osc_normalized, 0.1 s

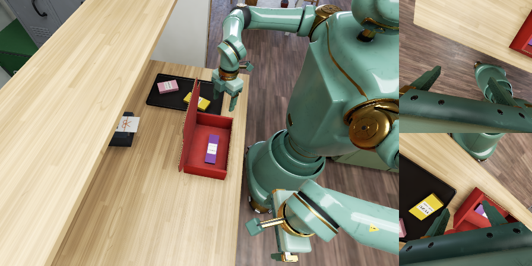R 460 7 124, -1 13 -99, -65 75 11, 76. L 365 456 192, 0 0 -100, 0 -100 0, 110. Base. Camera 561 532 731, -2 -53 -85, -100 -3 4

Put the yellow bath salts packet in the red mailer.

[0.015, -0.072, -0.006, -0.008, 0.018, -0.104, -0.38, 0.000, 0.000, 0.000, 0.000, 0.000, 0.000, -1.00, 0.000, 0.000, 0.000]
